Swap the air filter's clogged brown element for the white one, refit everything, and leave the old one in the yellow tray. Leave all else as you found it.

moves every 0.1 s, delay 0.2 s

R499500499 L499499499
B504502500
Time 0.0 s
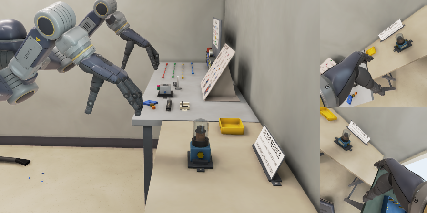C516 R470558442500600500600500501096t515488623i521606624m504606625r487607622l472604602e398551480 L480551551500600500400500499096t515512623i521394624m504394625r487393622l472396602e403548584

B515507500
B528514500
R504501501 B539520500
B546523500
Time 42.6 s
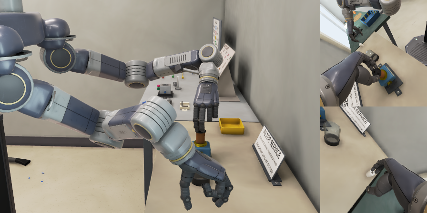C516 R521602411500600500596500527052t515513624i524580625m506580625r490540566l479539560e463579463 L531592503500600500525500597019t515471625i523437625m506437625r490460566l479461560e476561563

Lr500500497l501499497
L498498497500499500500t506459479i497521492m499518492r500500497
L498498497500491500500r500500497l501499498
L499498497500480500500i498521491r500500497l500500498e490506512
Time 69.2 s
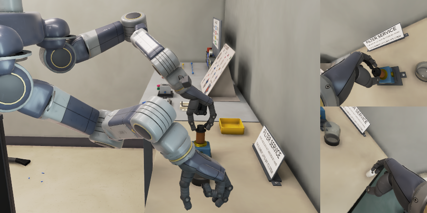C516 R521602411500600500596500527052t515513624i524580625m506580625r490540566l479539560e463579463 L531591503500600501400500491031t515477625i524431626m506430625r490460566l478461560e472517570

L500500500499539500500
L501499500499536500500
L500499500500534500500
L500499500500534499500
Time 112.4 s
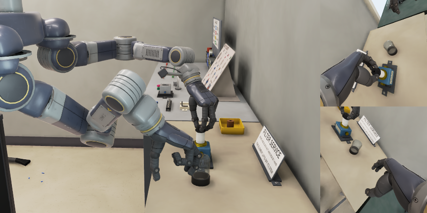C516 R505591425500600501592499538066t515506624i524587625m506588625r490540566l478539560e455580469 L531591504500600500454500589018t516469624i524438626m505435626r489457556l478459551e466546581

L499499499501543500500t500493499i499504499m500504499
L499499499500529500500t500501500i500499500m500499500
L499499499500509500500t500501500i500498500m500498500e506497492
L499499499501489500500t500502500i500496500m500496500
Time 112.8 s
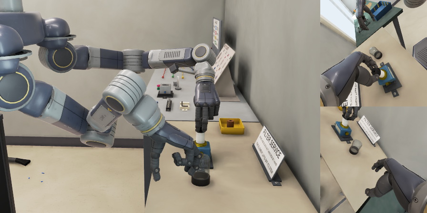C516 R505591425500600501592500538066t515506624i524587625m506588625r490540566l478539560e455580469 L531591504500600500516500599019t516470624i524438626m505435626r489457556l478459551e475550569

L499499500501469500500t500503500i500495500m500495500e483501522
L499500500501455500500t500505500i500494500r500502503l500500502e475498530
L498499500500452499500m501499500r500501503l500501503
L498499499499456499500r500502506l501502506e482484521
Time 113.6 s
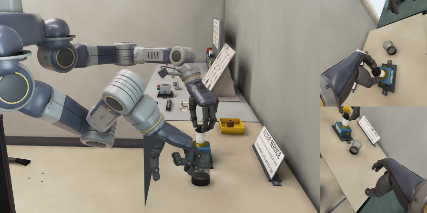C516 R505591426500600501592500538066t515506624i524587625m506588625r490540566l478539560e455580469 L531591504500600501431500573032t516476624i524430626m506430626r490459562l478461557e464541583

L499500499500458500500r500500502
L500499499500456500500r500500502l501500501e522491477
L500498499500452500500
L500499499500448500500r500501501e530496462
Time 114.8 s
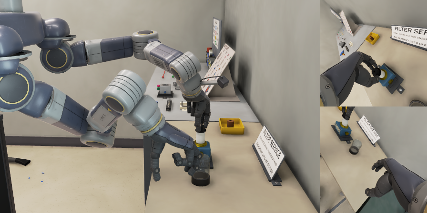C516 R505591425500600501592499538066t515506624i524587625m506588625r490540566l478539560e455581469 L531591503500600500468500405023t515472624i524435626m506435626r490460566l479461559e486528545

Lt503475491i498512496m499513494r500500497l500500497
Li498511496l501500497
L499499500500502500500t502482494i498508497m500511495r500500497
L499499500500509500500t502484494i499507497m500510495r500500497l501499498e497486503
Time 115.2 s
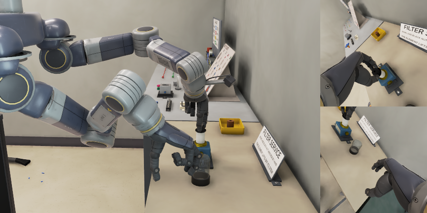C516 R505591425500600501592499538066t515506624i524587625m506588625r490540566l478539560e456581469 L531591503500600500476500403018t515470624i524438625m506435626r490460564l478461557e487528544

L499499500500519500500t501485495l500500498
L499499500500534500500t501486496i499506498m500509496r500500497l500500498e490483523
L499499500499547500500t502482494i498508497m500510495l500500498
L499499500499553500500t502479492i498509497m500512494r500499497l500499498
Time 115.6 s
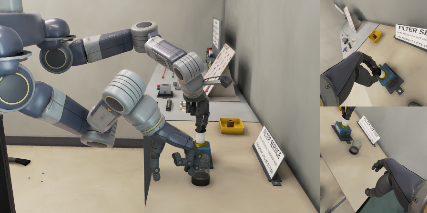C516 R505591425500600501592499538066t515506624i524587625m506588625r490540566l478539560e455581469 L531591503500600501456500410019t515470624i524438625m506435626r490460561l479460555e484522549

L499499500499554500500t503475490i498511496m500514493l500499498
L499499500500554500500t503470488i498514495m500517492r500499498e473501546
L499499499500552500500t503468486i497516494m500518491r500499499l500499499
L499499499499547500500l500499499e475507534
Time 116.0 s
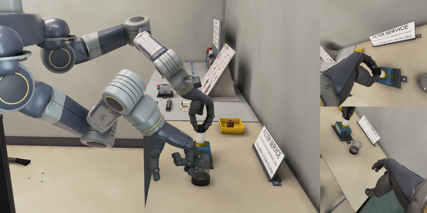C516 R505591426500600501592499538066t515506624i524587625m506588625r490540566l478539560e456581469 L531591504500600500403500478018t515470624i524438625m506435625r490459557l478459552e474520568

L498499499499543500500i497515494r500499499
L498499499500540500500t503471488i497515495m499518492r500499499
L499499499499537501500t503473489i497514495m499518492r500499499
L499499499499535501500t502474490m499517492e495522509
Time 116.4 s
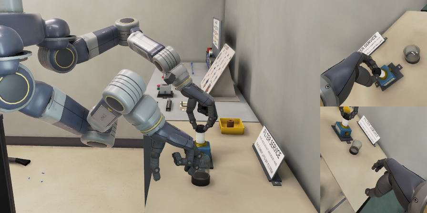C516 R505591426500600501592500538066t515506624i524587625m506588625r490540566l478539560e456581469 L531591504501600501410500543018t515469623i524437625m506435626r490458556l478458551e465524580

L499499499500535500500t502476491i498512496m500516493e500531504
L499499499500538500500t502477492m500515493e506549497
L499499499500540501500t502481493i498510496m500514494e511558487
L498499499501545501500t502478492i498511496
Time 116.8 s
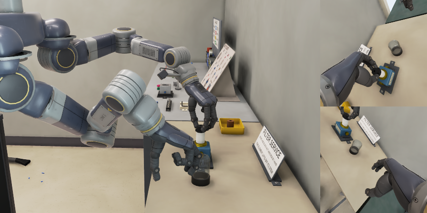C516 R505591426500600501592499538066t515506624i524587625m506588625r490540566l478539560e456581469 L531591504501600500438500579018t515469624i524437625m506435626r490457556l478458551e464539583

L498499499501550500500t501483494i498509497m500512494
L498499499500545499500t500492498i499504499m500506498
L498499499500533499500t500501500i500500501m500501500
L498499499501513500500t500501500i500498500m500498500
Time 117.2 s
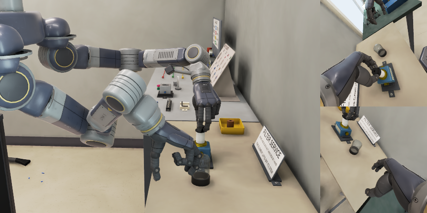C516 R505591425500600501592500538066t515506624i524587625m506588625r490540566l478539560e455580469 L531591504500600499501501600019t515470624i524437625m506435626r490457556l478458551e473550572

L498499500501493500500t501502500i500497500m500497500e499496504
L498499500501474500500t501503500i500495500m500495500
L499499500501458500500t500504500i500495500r500501502l500501502
L499499500500452499500t500503500r500501504l501502503e476494528
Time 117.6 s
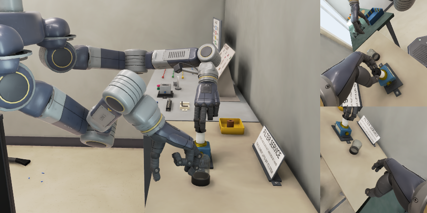C516 R505591425500600501592499539066t515506624i524587625m506588625r490540566l478539560e455581469 L531591504500600500510500599024t515472624i524435625m506432626r490457556l478458551e473549573

L499500500500454499500r500503505l501502505
L499499499500458500500r500501506l500501503e488478515
L499499498499460500500l500500502
Re501501500 L499499499499460500500r500499503l500500502e500485501
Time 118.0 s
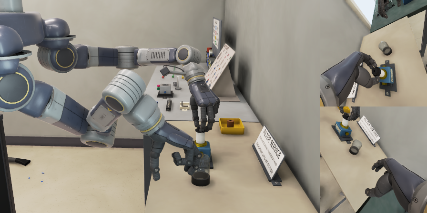C516 R505591426500600500592499538066t515506624i524587625m506588625r490540566l478539560e456581469 L531591504500600501446499584031t515476624i524431625m506430626r490460561l479461555e464544583

L498499499500459500500r500500502
L499499499500458500500r500500502l500500502
L500499498500457500500
L500499498500453500500l501500501
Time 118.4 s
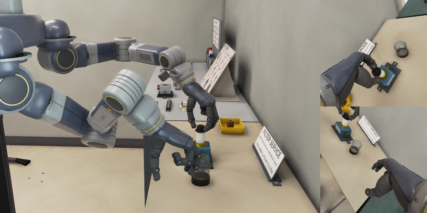C516 R505591426500600501592500538066t515506624i524587625m506588625r490540566l478539560e456581469 L530591504500600501408500539031t515476624i524431625m506430626r490460565l478461557e466537581

L500500499500448500500l501500501e530494463
L500500500500446500500
L499499499501446500500t500499500i500502500m500504499e529502452
L498500499501446501500t500496500i500505500m500506499e525500450
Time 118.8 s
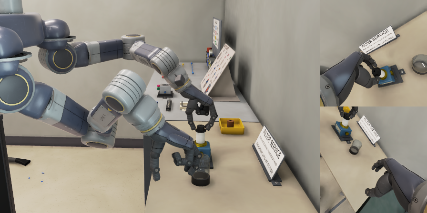C516 R505591425500600501592499538066t515506624i524587625m506588625r490540566l478539560e456581469 L531591504500600499409500459031t515476624i524431625m506430626r490459566l479461559e478535567

L498500499501447501500e519485452
L498500499500457500500i500505500m500505500e512478461
L498498499500471500500t500497500m500499500e506480473
L498498500500491500500e501481488
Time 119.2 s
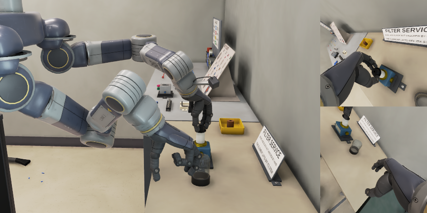C516 R505591425500600501592500539066t515506624i524587625m506588625r490540566l478539560e455581469 L531591504500600500454500411023t515473624i524435625m506434625r490459566l479461559e486531548

L499499500500510500500t501492498i499504499m500506498r500500499
L499500501500530500500t502482494i498510496m499511496r500500497l500500497e492488520
L499500501500545500500t502477491i498513495m499512495
L499499501500552500500t503474490i498515495m500511495r500500497
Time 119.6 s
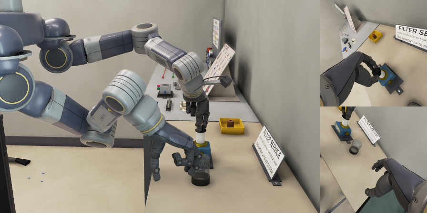C516 R505591425500600501592499538066t515506624i524587625m506588625r490540566l478539560e455581469 L531591503500600500458500409018t515470624i524437625m506437624r490459565l479461559e485524549

L499499500500554500500t503470488i497516494m500512495r500500497l501499498
L499499500500554500500t503467485i497518493m500514494l501499498
L499499500500554500500i497519492r500500497l500499498e471504544
L499499499499549500500t503469486i497518493m499513494l500500498
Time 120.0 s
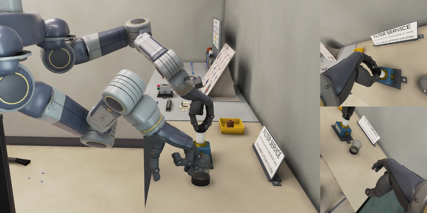C516 R505591425500600501592499538066t515506624i524587625m506588625r490540566l478539560e455581469 L531591504500600500407500464016t515469623i524438625m506439624r491460561l479460555e475523568

L499499499499544500500t503473489i497515495m498512495r499500497l500500498e478508527
L498500499499540500500t502478492i497512496m499510496l500499498
L499499499499538500500t502482494i498511497m500508497r500499498l500499498
L499499499499537500500t501485495i498510497m500506497
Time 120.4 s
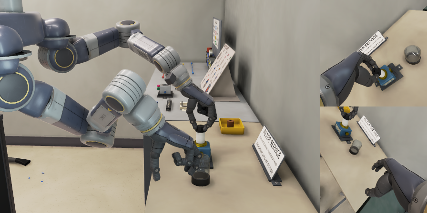C516 R505591426500600501592500539066t515506624i524587625m506588625r490540566l478539560e455581469 L531591504500600500408500540016t515468623i524437625m506439624r490460558l479459552e466526580

L499499499500536500500t501487496m500505498r500499499
L499499499500537500500t501488496i498509497r499499499e504540498
L499499499500539500500t501489497m500505498e510548489
L499499500500543500500t501488496r500498499
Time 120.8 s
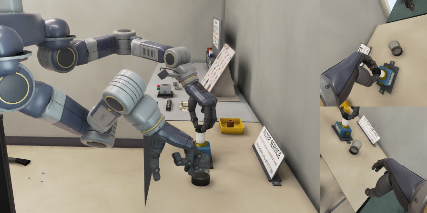C516 R505591426500600501592500538066t515506624i524587625m506588625r490540566l478539560e455581469 L531591504500600500437499577017t515469623i524437625m506438624r490459557l478459551e465539583

L499500500500549499500t501486496
L498499499500546499500t500492498i499505498m500503499r500499500
L498499499500535500500t500499500i500501500m500501500r500501500
L498499500501518500500t500501500i500499500m500499500
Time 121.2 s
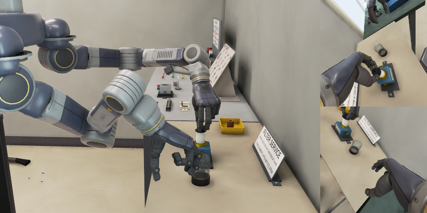C516 R505591425500600501592499538066t515506624i524587625m506588625r490540566l478539560e456581469 L531591504500600499498501600017t515470624i523437625m506438624r490457556l478458551e473549572

L498499500501497499500t500502500i500497500m500497500e499498502
L498500500500484499500t500503500i500496500m500496500e491499513
L498499500500481500500t500504500i500495500m500495500r500501502l500501501
L499499500500482500500i500496500m500496500r500501504l500501503
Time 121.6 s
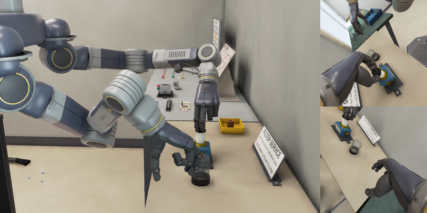C516 R505591425500600501592500538066t515506624i524587625m506588625r490540566l478539560e455581469 L531591504500600500513500599022t514472624i523435625m506436625r490458556l478458551e473549572

L500500499500482500500m500497500r500503504l500501503
L500500499500482500500t501501500r500501506l501501506
L499499500500482500500l501501504
L499499500500478500500r500499503l500501504e490492512
